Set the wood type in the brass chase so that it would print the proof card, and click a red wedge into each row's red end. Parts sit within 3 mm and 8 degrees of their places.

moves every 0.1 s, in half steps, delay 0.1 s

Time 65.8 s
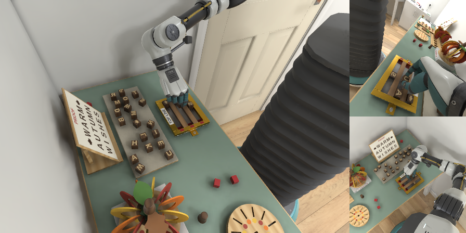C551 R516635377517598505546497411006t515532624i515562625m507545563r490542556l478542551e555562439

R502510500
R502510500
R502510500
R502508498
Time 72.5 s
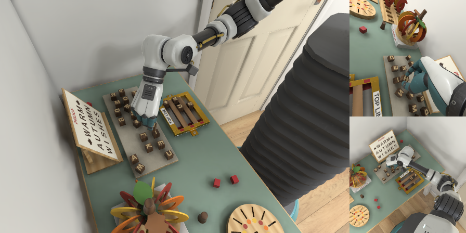C551 R495630349500600501472501404006t516532624i516561625m507544564r490541557l478541552e560578419

R593498573498564500500m500501499r500501499l500501499
R593498573498564500500
R593500573500564500500
R588504572502564500500r499501499
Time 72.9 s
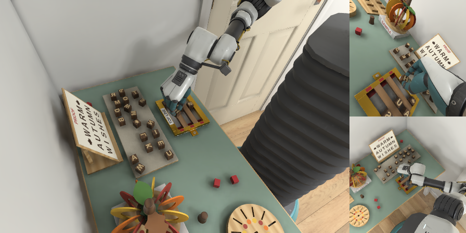C551 R515629364500600500432500427006t516532624i516561625m507544563r490542556l478542551e578573443

R569512557502552500500
R549520541500538502500
R525518521500520502500
R507512507
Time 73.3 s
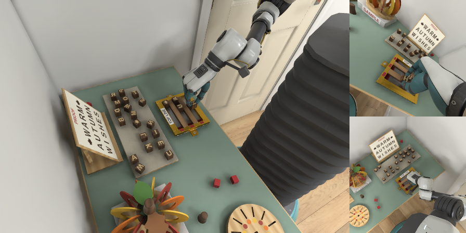C551 R528632375499600499412499453007t516532624i516561625m507545563r490543556l478542551e597572450

R500506498
R500502498502500498500
hold
hold
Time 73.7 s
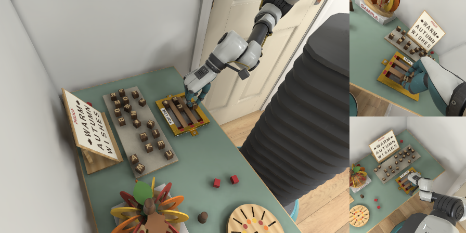C551 R528634376500600500411500454007t516532624i516561625m507545563r490543556l478542551e600573449

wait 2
R499498496
R499498494
R499500494
hold
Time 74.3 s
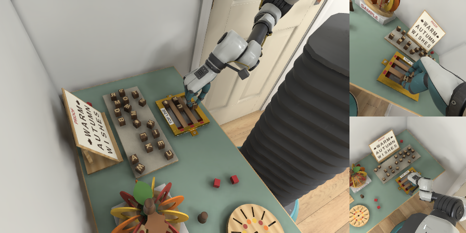C551 R528634376500600500411500454007t516532624i516561625m507545563r490543556l478542551e599573449

hold
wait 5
R502498502500502502500
R503500504
R502502502500500500500
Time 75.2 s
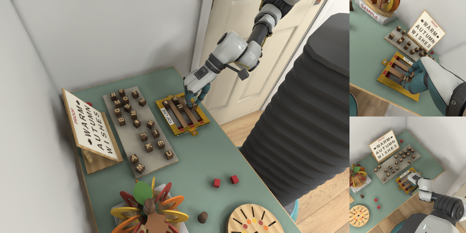C551 R528634376500600500411500455007t516532624i516561625m507545563r490543556l478542551e600573449

R500504498
R500508498
R499510496
R499510496
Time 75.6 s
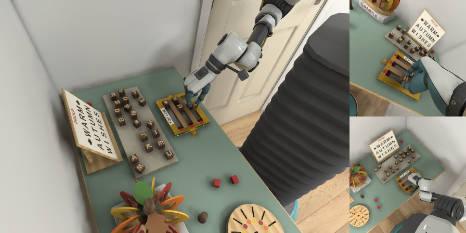C551 R528635377500600500411500455007t516532624i516561625m507545563r490543556l478542551e601573449

R501510496
R502510498
R500506498
R500504500
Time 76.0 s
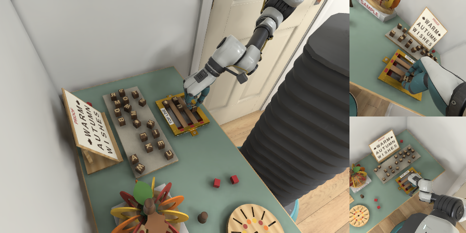C551 R528638376500600500411500455007t516532624i516561625m507545563r490543556l478542551e602574447

R498506500
R498506502
R498504500
R500502500t502512496i501489497
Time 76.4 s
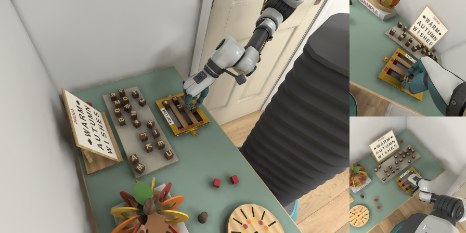C551 R528639377500600500411500455007t516532624i516561625m507545563r490543556l478542551e602575447

R500500498
hold
hold
Rt501507498i501493498
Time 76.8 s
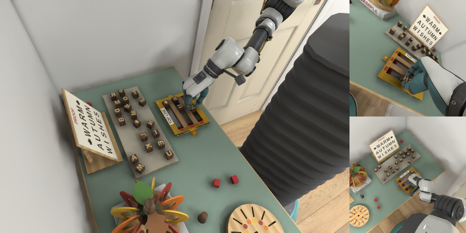C551 R528640377500600500411500455006t516532624i515562626m507545563r490543556l478542551e602574447

R500500498t500501500i500499500
Rt500498500i500502500
Rt500496500i500504500
Rt500496500i500504500
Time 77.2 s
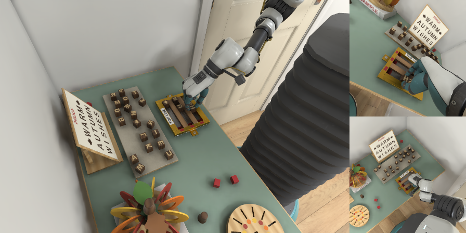C551 R528640377500600500411500455009t516530624i515563626m507545563r490543556l478542551e602574447

hold
Rt500499500i500503500
R501490496
R501476496i499502500
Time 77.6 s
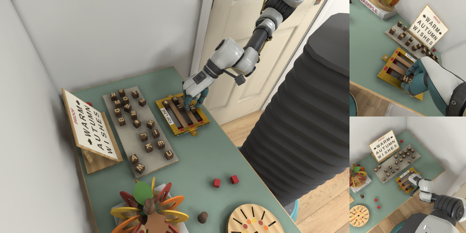C551 R528640377500600500411500455014t516527624i515567625m507545563r490543556l478542551e602574447

R491464486500498500500m500499504r500498502l500499501
R477460466498492498500t500499500m500499507r500498506l501498505
R459466439495484497500t499499500m500499507r500500505l500499504
R442480418495480495500i500499500m500500503r500500503l500499503
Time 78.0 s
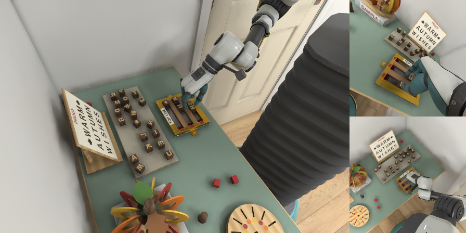C551 R525633373500600498413500451014t516527624i515568626m507543568r490541560l478540554e597574448

R431490404495476495500m499500502r500500502l501498503
R430496400495474495500m499500502r500500502l501499503
R432496400493474497500m499501503r500500502l501499503
R433496402493474495500m500500502r500500502
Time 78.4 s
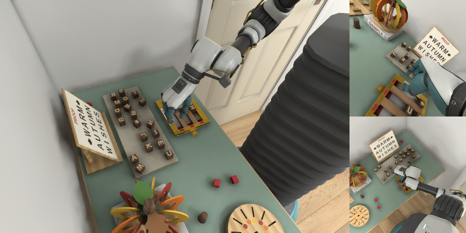C551 R511632353505600495423501437014t515527624i515568626m506543571r490541563l479539557e585583431

R431498404495476495500m500500502r500500502l500500502
R431496402495476495500m500500502r500500502
R431498404495476495500
R434498405495476495500r500499501
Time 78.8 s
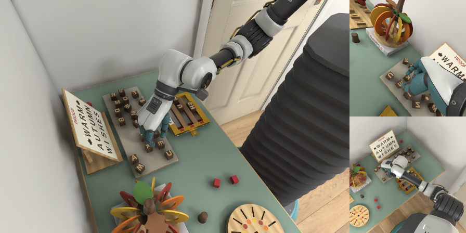C551 R496632333510599492435501424014t515527624i515568626m506543573r490541565l478539560e572587407

R442496416495478497500
R458496437496484499500
R476500464498490498500
R491502487
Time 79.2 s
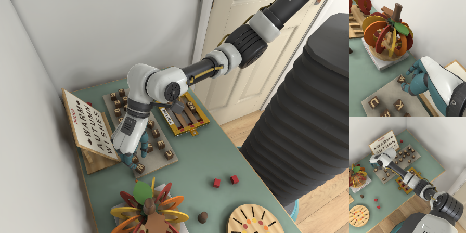C551 R485633317515599491447500415014t515527624i515568626m506543574r490540566l478539560e559581385

hold
hold
hold
hold
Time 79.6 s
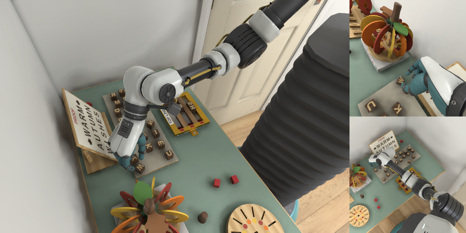C551 R485633316515598491448500415014t515527624i515568626m506543574r490540566l478539560e557580383

hold
hold
R504496501
R505494503
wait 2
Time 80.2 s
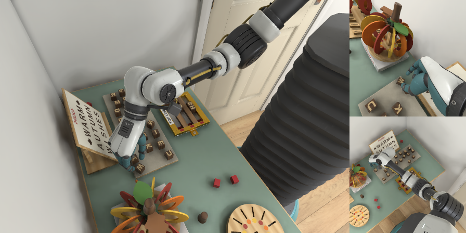C551 R485633316515598491448500415014t515527624i515568626m506543574r490540566l478539560e557580383

hold
R508508498
R512518498
R510524500
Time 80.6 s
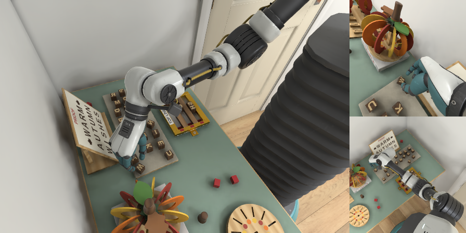C551 R485634316515598491448500415014t515527624i515568626m506543574r490540566l478539560e557580383

R506520499
R504514499
R502508500
hold
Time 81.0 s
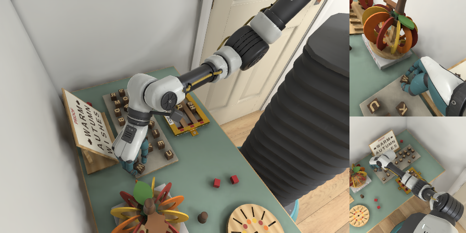C551 R486639316515598491448500415014t515527624i515568626m506543574r490540566l478539560e558580382

hold
hold
Rt500504500i501494500
R502498502
Ri501494500
